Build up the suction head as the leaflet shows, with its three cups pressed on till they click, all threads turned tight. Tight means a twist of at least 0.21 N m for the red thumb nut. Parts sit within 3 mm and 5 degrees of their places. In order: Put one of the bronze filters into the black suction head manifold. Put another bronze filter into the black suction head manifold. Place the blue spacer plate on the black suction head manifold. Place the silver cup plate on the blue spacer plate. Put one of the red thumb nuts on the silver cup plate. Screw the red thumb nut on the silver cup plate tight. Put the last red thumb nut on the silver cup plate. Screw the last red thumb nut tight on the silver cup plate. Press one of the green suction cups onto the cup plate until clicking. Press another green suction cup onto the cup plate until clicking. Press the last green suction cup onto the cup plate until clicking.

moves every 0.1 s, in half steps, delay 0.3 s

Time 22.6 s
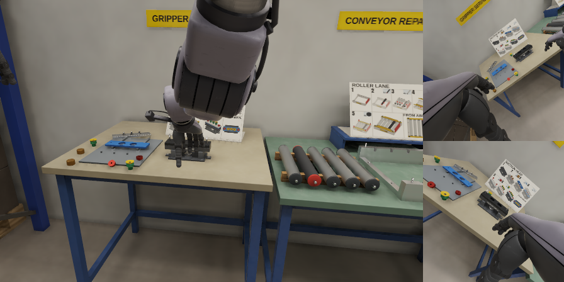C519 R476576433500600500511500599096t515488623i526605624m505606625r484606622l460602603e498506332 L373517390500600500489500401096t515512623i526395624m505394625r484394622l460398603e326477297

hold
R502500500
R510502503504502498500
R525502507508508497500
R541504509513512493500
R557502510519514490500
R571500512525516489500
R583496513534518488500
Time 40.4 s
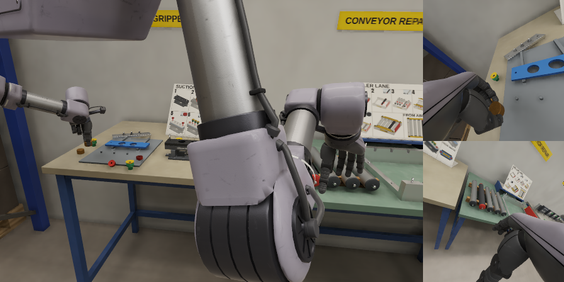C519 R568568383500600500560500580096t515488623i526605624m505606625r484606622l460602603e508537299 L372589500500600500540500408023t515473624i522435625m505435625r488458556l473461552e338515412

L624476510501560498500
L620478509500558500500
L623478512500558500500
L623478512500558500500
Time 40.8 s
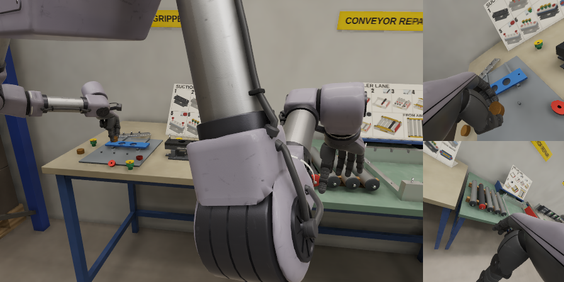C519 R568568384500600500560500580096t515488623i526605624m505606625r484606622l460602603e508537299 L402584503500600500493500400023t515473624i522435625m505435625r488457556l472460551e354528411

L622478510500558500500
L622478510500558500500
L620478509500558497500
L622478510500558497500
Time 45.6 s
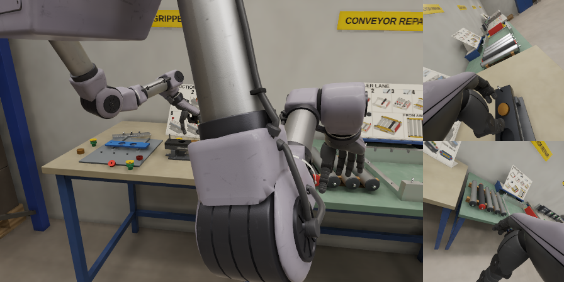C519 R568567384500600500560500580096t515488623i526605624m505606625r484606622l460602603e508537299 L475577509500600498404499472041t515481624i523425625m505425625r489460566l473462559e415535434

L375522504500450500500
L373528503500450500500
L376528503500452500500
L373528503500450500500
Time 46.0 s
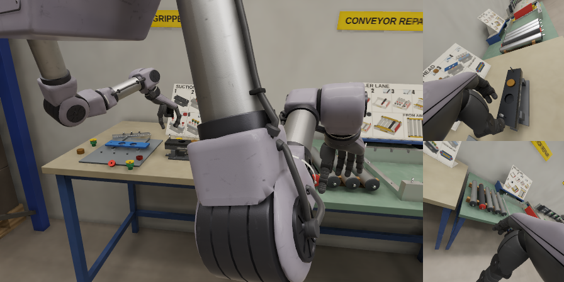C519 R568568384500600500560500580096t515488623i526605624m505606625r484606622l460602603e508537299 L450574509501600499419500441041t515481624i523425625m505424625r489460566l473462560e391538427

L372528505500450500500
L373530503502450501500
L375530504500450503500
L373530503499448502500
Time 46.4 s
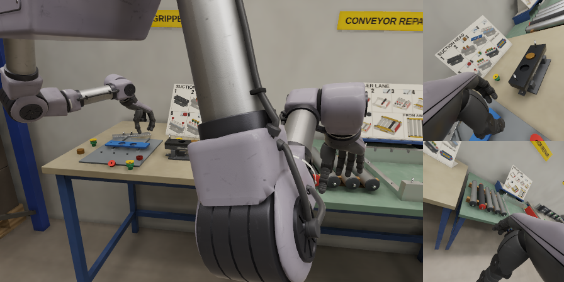C519 R568568384500600501560500580096t515488623i526605624m505606625r484606622l460602603e508537299 L420580510501600499451500413041t515481624i523425625m505424625r489460566l473462560e361530420

L375528504500450500500
L376528503502450501500
L376528503500450503500
L376528503500450503500
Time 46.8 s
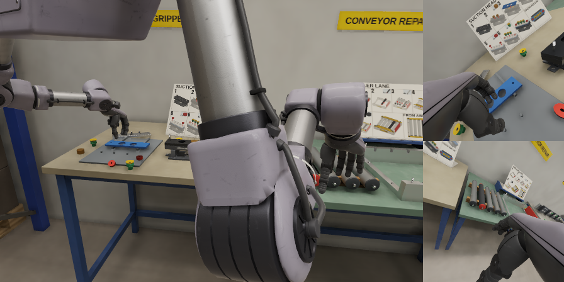C519 R568568383500600500560500580096t515488623i526605624m505606625r484606622l460602603e508537299 L396586511501600499481499402041t515481624i523425625m505424625r489460566l473462560e349522419

L386526503502454501500
L403522503500460500500
L432516502500472500500
L454510501499482502500
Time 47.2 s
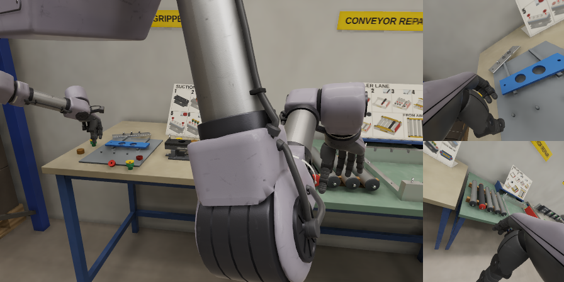C519 R568568384500600500560500580096t515488623i526605624m505606625r484606622l460602603e508537299 L369591512500600500518500402041t515481624i523425625m505424625r489460566l473462560e339514419

L478506499500490503500
hold
L500500500500500500500
hold
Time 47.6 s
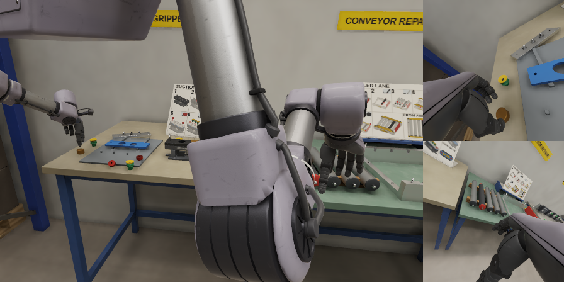C519 R568568384500600500560500580096t515488623i526605624m505606625r484606622l460602603e508537299 L353595513501600500539500408041t515481624i523425625m505424625r489460566l473462560e338511419

hold
L502508501
L502518501
L500532500
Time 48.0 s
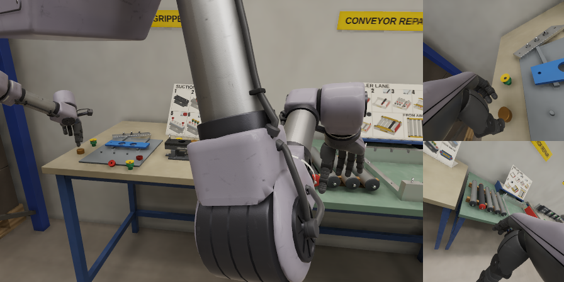C519 R568568384500600500560500580096t515488623i526605624m505606625r484606622l460602603e508537299 L352595513500600500540500408041t515481624i523425625m505424625r489460566l473462560e338511419

L500538500t500499500i500502500m500502500
L503534500t500495500i500505500m500505500
L500522500
L498512499t500496500i500505500m500505500
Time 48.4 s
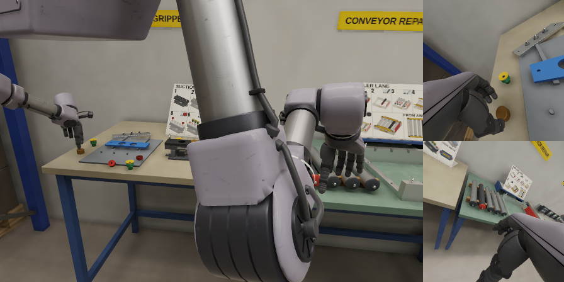C519 R568568384500600500560500580096t515488623i526605624m505606625r484606622l460602603e508537299 L352600513500600500540500408041t515481624i523425625m505424625r489460566l473462560e343517418

L500504500t500497500i500505500m500505500
Lt500497500i500505500m500505500
Lt500496500i500505500m500505500
Lt500501500i500501500m500505500
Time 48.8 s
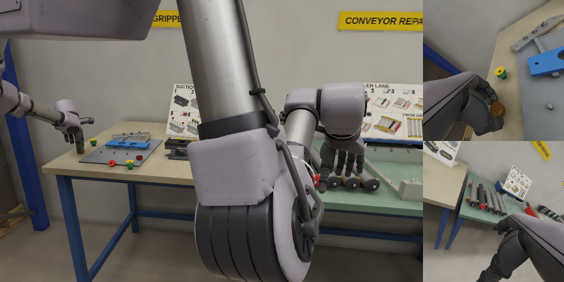C519 R568568384500600500560500580096t515488623i526605624m505606625r484606622l460602603e508537299 L352604513500600500540500408032t515477624i523430625m505430625r489460566l473462560e345520418

Lm500505500
Lt500494499i500504499m500502499
Lt501484497i499508498m500504498r500500498l500500498
Lt501482496i499508498m500504497r500500497
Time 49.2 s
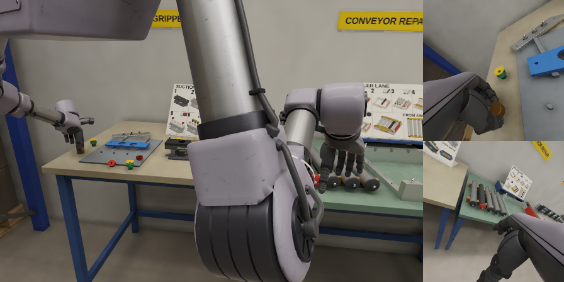C519 R568568384500600500560500580096t515488623i526605624m505606625r484606622l460602603e508537299 L352604513500600500540500408026t515476625i522433626m505435626r489460566l473462560e345520418

Lm500506497l500500497
L500498500t502483496i499509498m500507497r500500497
L503488500i499510497m500508497r500500497l500500498
L510474500500502500500l500500498
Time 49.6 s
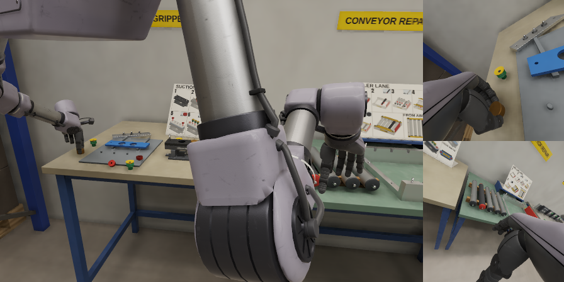C519 R568568384500600500560500580096t515488623i526605624m505606625r484606622l460602603e508537299 L352604513500600500540500408024t514474624i522435625m505436625r489460563l473462558e345520418

L532460501500508500500t503483495r500500497l500500498
L557450500500514500500t503482495l500500498
L587454500500518500500t503480494i499511497m500509497r500499497l500499498
L607460497500520500500t503478493i499512496m500510496l500499498
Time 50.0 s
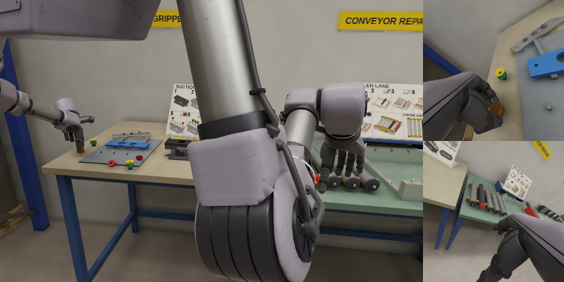C519 R568568383500600500560500580096t515488623i526605624m505606625r484606622l460602603e508537299 L353602513500600500540500408024t514474624i522435625m505436625r489460560l473462556e343518418

L618462498500522500500l500499498
L616464498498522499500r500499499l500499498
L614464500498522499500
L613464499500522500500
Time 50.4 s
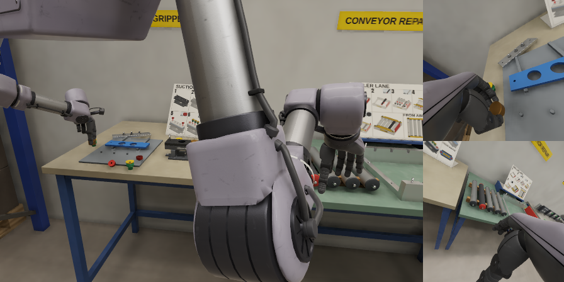C519 R568568383500600500560500580096t515488623i526605624m505606625r484606622l460602603e508537299 L373591512500600501526501404023t515474624i522435625m505436625r488459557l473461553e345520417

L616464498500522500500
L617464497500522500500
L613464499500522500500
L616464498498522499500
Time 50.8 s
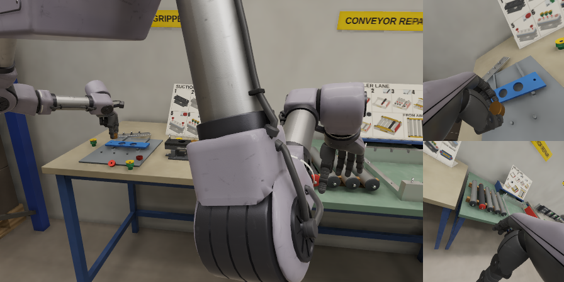C519 R568568384500600500560500580096t515488623i526605624m505606625r484606622l460602603e508537299 L398583512499600500510500401023t515474624i522435625m505436625r488458556l472461551e360531417

L617466500498520499500
L618470498501520498500
L618476498501522498500
L618484498500522500500
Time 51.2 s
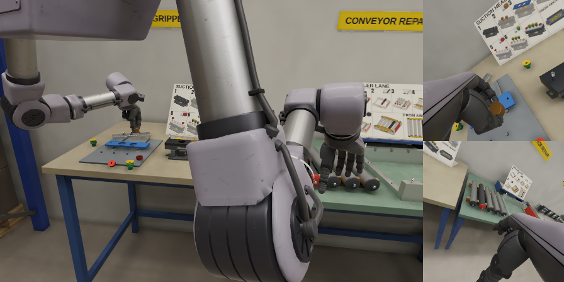C519 R568568384500600500560500580096t515488623i526605624m505606625r484606622l460602603e508537299 L422576511500600500494500400023t515474624i522435625m505436625r488458556l472461551e383540417

L616498498500522500500
L616512498500522500500
L591536498500518500500
L564552498500516500500
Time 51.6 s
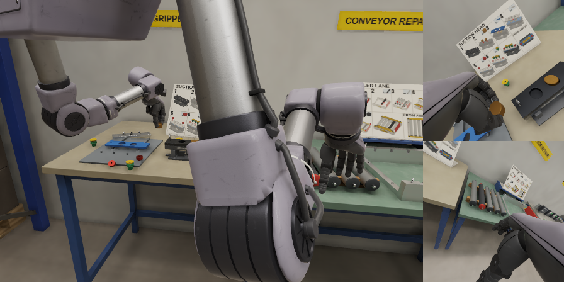C519 R568568384500600500560500580096t515488623i526605624m505606625r484606622l460602603e508537299 L445572511500600500481500402023t515474624i522435625m505436625r488458556l472461551e402542417

L532550497501512498500
L510536500501506498500
L500520500
hold
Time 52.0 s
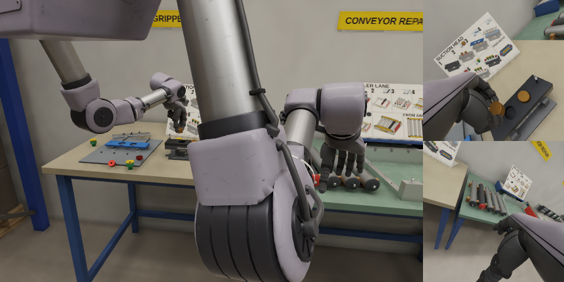C519 R568568384500600500560500580096t515488623i526605624m505606625r484606622l460602603e508537299 L466580510499600500465500406023t515474624i522435625m505436625r488458556l472461551e420540417

hold
hold
hold
L499504502
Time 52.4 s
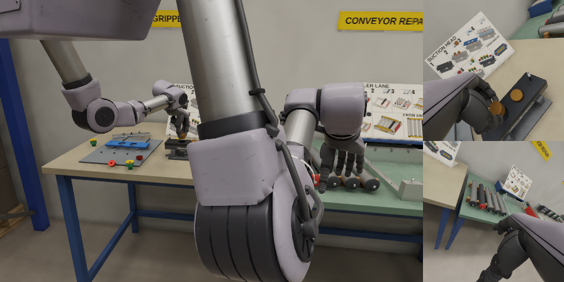C519 R568568384500600500560500580096t515488623i526605624m505606625r484606622l460602603e508537299 L466583510500600500464500407023t515474624i522435625m505436625r488458556l472461551e419540416

L497510500
L498512499
L498512499
L500510500
L500510500
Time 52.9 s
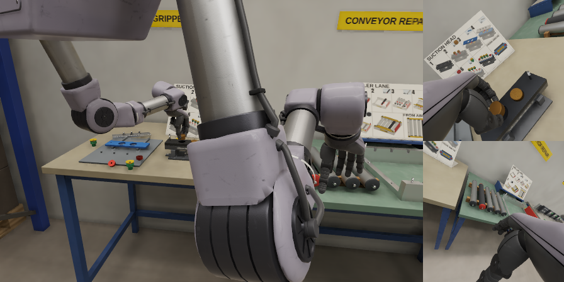C519 R568568384500600500560500580096t515488623i526605624m505606625r484606622l460602603e508537299 L466585510500600500464500407023t515474624i522435625m505436625r488458556l472461551e419540416

L500510500
L500510500
L500506500
hold
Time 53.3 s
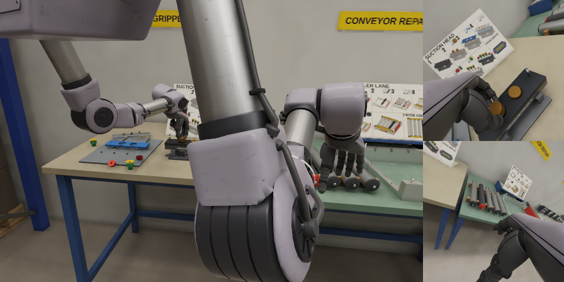C519 R568568384500600500560500580096t515488623i526605624m505606625r484606622l460602603e508537299 L466587510500600500464500407023t515474624i522435625m505436625r488458556l472461551e419540416

hold
Lt501489497i499506498m500505498
Lt500499500i500501500m500501500
L502500501t500501500i500499500m500499500
hold
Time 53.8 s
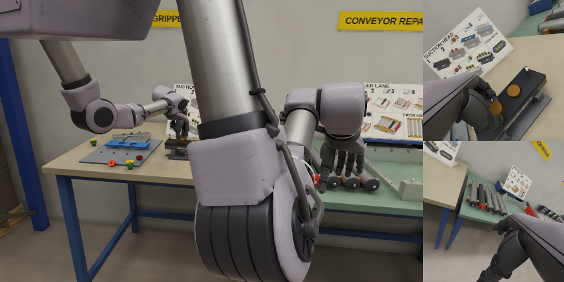C519 R568568384500600500560500580096t515488623i526605624m505606625r484606622l460602603e508537299 L466588510500600500464500407023t515474624i522435625m505436625r488458556l472461551e419540416

L500500500t500500499i500499500m500499500
Li500499500m500499500
Lt500504500i501495500m500494500
Lt500506501i501493500m500491500r500501505l500501504
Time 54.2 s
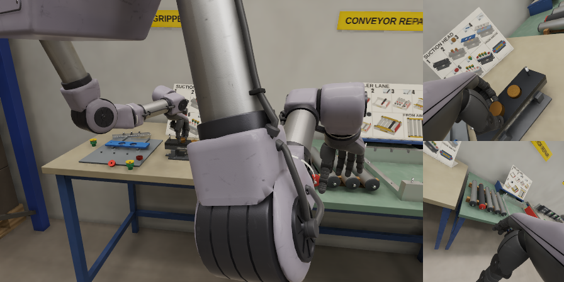C519 R568568384500600500560500580096t515488623i526605624m505606625r484606622l460602603e508537299 L466588510500600500464500407027t515476624i522433625m505435625r488458556l472461551e419540416

Lt500505501m500493500l501502505
Lt500502500r500501505l501502505
L500498500r500501505l500501504
L499486502r500501504l500500503
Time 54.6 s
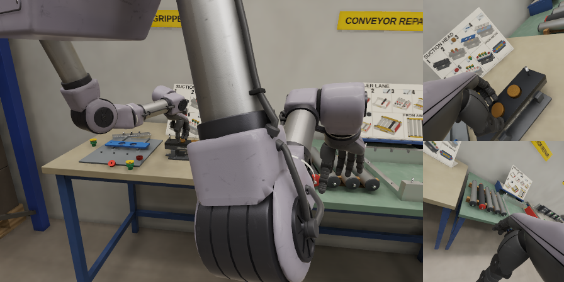C519 R568568384500600500560500580096t515488623i526605624m505606625r484606622l460602603e508537299 L466588510500600500464500407039t515481625i523427625m505427625r488459560l473462554e419540416

L493470502t500501500i500499500m500499500r500500503
L472452507500496500500t500504500i500496500m500495500
L446442515500492500500t500508500i501492500m500492500r500500501l500500501
L414454526500490500500t500510500i501490500m500490500
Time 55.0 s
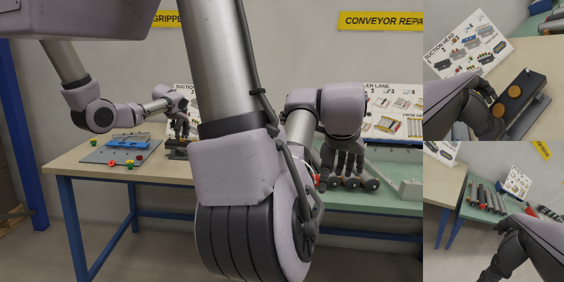C519 R568568384500600500560500580096t515488623i526605624m505606625r484606622l460602603e508537299 L466585510500600500464500407040t515481624i523426625m505426625r489460565l473463559e418540416

L391476534499490502500t500510500i501490500m500490500
L378496534497488500500t500507500
L378508534498488499500
L381514534500488500500
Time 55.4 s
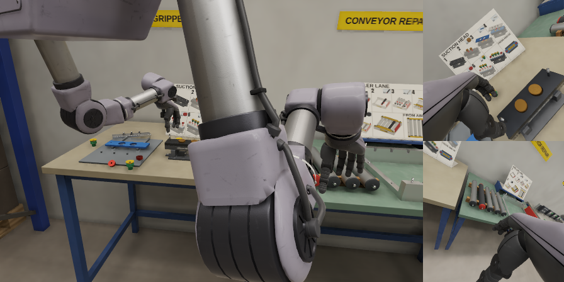C519 R568567384500600500560500580096t515488623i526605624m505606625r484606622l460602603e508537299 L452576514500600501470501405057t515489624i524417626m505417625r489460566l473463559e410541419

L381518534500488500500
L379526535500488500500
L385534534500488500500
L404548529500490500500
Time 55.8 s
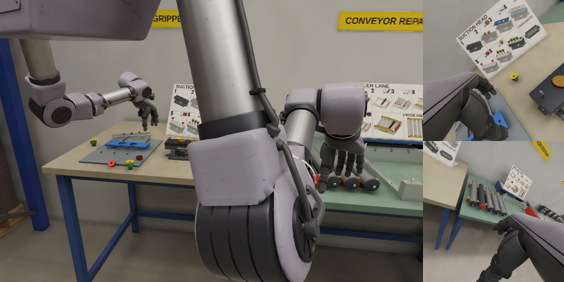C519 R568568383500600500560500580096t515488623i526605624m505606625r484606622l460602603e508537299 L426578522500600500478500402067t515494624i524412626m505412625r489460566l473463559e386538425

L429556519502492501500
L456552512502494501500
L482538504502496501500
L499520502
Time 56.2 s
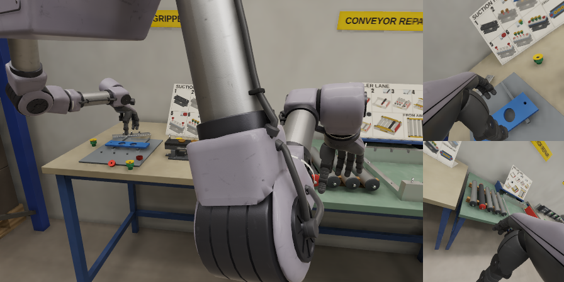C519 R568568384500600500560500580096t515488623i526605624m505606625r484606622l460602603e508537299 L402588529500600499486499401067t515494624i524412625m505412625r489460566l473463559e368530429

hold
L500500500
hold
L500502500
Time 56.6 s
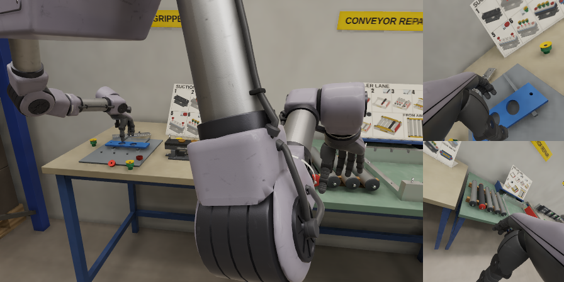C519 R568568384500600500560500580096t515488623i526605624m505606625r484606622l460602603e508537299 L400593529500600500488500401067t515494624i524412625m505412625r489460566l473463559e370531429

L500508500
L500518500
L500530500
L500536500t500497500i500501500m500502500
L500532500t500494500i500504500m500505500
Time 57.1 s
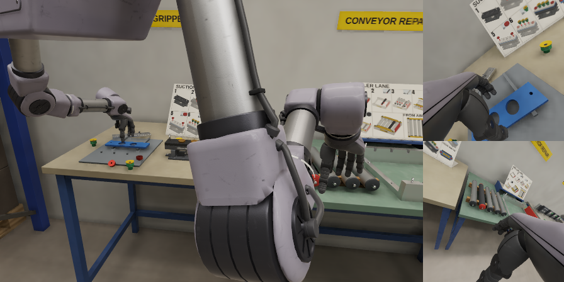C519 R568568384500600500560500580096t515488623i526605624m505606625r484606622l460602603e508537299 L400595530500600500488500401067t515494624i524412625m505412625r489460566l473463559e371532429

L500522500
L500512500t500495500i500505500m500505500
Lt500496500i500505500m500505500
L500502500t500496500i500505500m500505500
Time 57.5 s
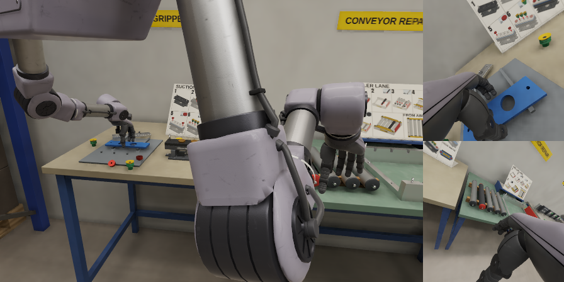C519 R568568384500600500560500580096t515488623i526605624m505606625r484606622l460602603e508537299 L400601530500600500488500401059t515490624i524415625m505416625r489460566l473463559e375533429

Lt500501500i500505500m500505500
Lt501495500i500502500m500503499
Lt502480497i499508499m500508498r500500498l500500498
Lt503466493i499514498m500514496r500500497
Lt503463490i499516497m500516495l500500497
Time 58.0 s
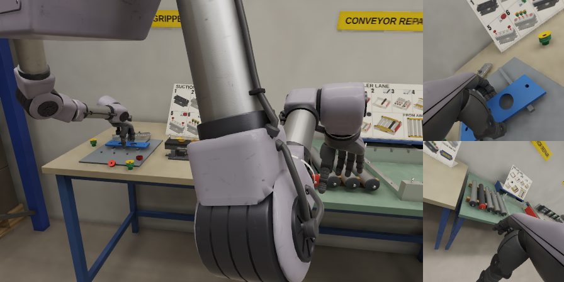C519 R568568384500600500560500580096t515488623i526605624m505606625r484606622l460602603e508537299 L400602530500600500488500401054t515489624i523420626m505420626r489460566l473463559e375533429

Lt503463490i499519497m500519495r500500497
Lr500500497l500500498
L500498500l500500498
L500488500r500500497l500500498
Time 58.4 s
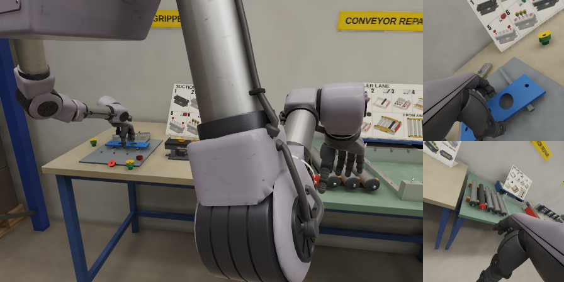C519 R568568384500600500560500580096t515488623i526605624m505606625r484606622l460602603e508537299 L400602530500600500488500401050t515486624i523421625m505421625r489460563l473463557e375533429

L500472500
L499446502r500499497l500499498
L499420502
L499396502
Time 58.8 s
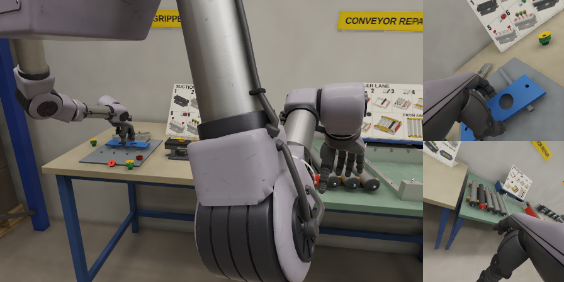C519 R568568383500600500560500580096t515488623i526605624m505606625r484606622l460602603e508537299 L400601529500600500488500401050t514486624i523421626m505421625r489460560l473463555e375533429

L500384500r500499499l500499498
L500390500
L500406500498500499500
L500436500r500499499l500499499
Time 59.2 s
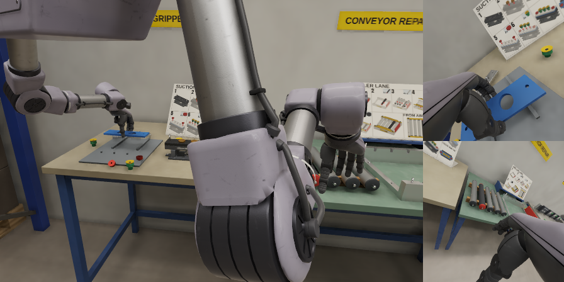C519 R568568384500600500560500580096t515488623i526605624m505606625r484606622l460602603e508537299 L400583529500600501488500401050t514485624i523421626m505421625r488459557l473462553e362527431

L502460501
L500482500
hold
L500498500
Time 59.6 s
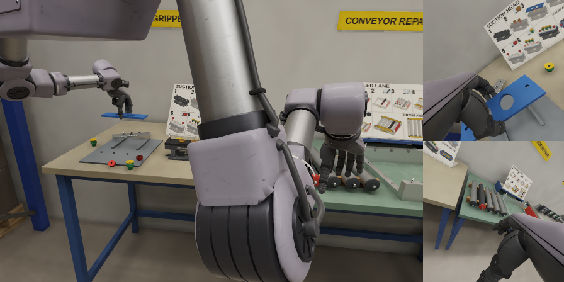C519 R568568384500600500560500580096t515488623i526605624m505606625r484606622l460602603e508537299 L400566529500600500488500401050t514485624i523421626m505421625r488458556l472461551e355520434

hold
hold
hold
L499500502
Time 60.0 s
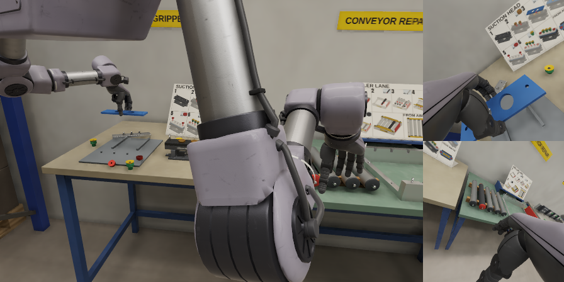C519 R568568384500600500560500580096t515488623i526605624m505606625r484606622l460602603e508537299 L400564529500600500488500401050t514485624i523421626m505421625r488457556l472460551e354519435

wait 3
B501501496
B504504485
B509508468
B515512453
B519515440
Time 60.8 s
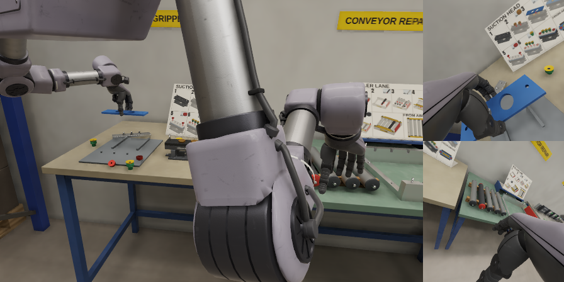C519 R568568383500600500560500580096t515488623i526605624m505606625r484606622l460602603e508537299 L401564530500600500487500401050t514486624i523421626m505421625r488457556l472460551e354519435

L501498503 B521517433
B521518431
B521517433
B520516438
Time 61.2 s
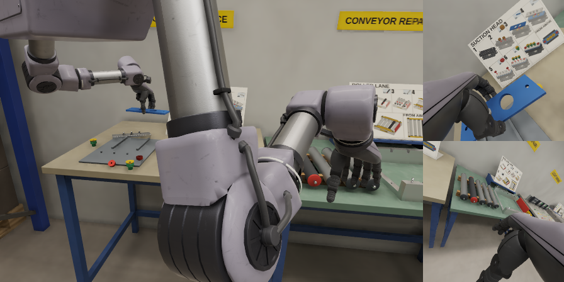C519 R571567370500600501573500568096t515488623i526605624m505606625r484606622l460602603e497537298 L433564545500600500470500405050t514485624i523421626m505421625r488457556l472460551e370519460

B516513449
B511510462
B506505479
hold
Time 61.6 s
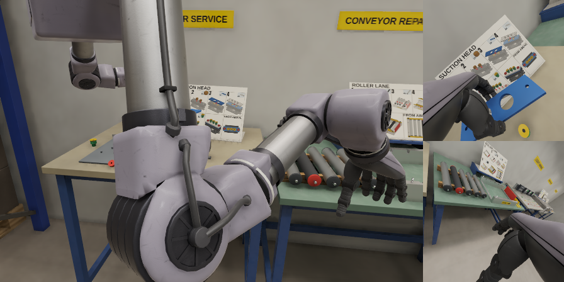C519 R572567358500600501584500555096t515488623i526605624m505606625r484606622l460602603e488537299 L465564553500600500455500411050t514485624i523421626m505421625r488457556l472460551e386519478

hold
hold
hold
hold
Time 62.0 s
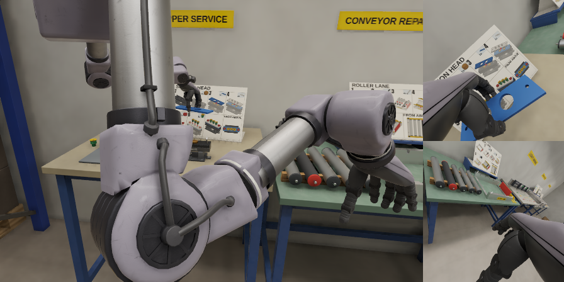C519 R572567353500600500587500550096t515488623i526605624m505606625r484606622l460602603e483537300 L475564554500600500450500413050t514485624i523421626m505421625r488457556l472460551e395519486

hold
hold
L498502489500498500500
L498504473500494500500
L498510448500488500500
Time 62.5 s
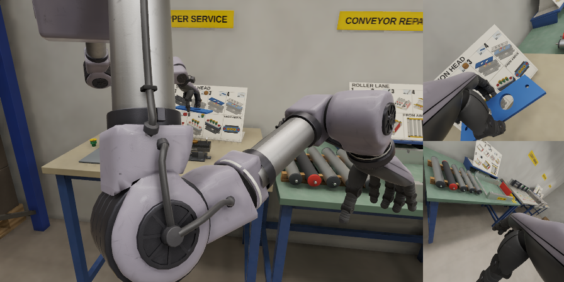C519 R572568353500600500587500550096t515488623i526605624m505606625r484606622l460602603e483537300 L475564554500600500450500413050t514485624i523421626m505421625r488457556l472460551e395519485

L499514426500482500500
L498520405500478500500
L497524390498474500500
L496526386498472500500
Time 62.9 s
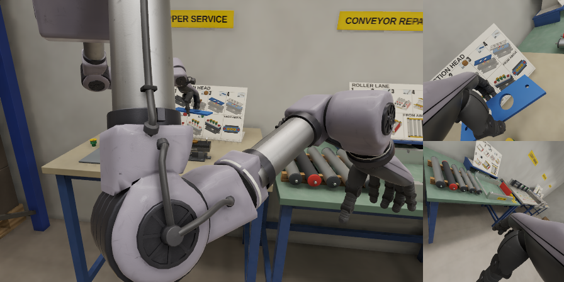C519 R572568354500600500587500550096t515488623i526605624m505606625r484606622l460602603e483537300 L474565547500600500455500410050t514485624i523421626m505421625r488457556l472460551e394521482

L496526392500474502500
L498532405500476502500
L499538424498480501500
L498536454498486501500
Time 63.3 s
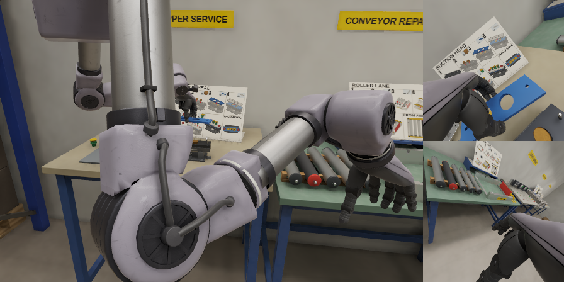C519 R572568353500600500587500550096t515488623i526605624m505606625r484606622l460602603e483537300 L473571521501600500476500403050t514486624i523421626m505421625r488457556l472460551e398537455

L498528481500492500500
L501516496
hold
L502500500498500500500
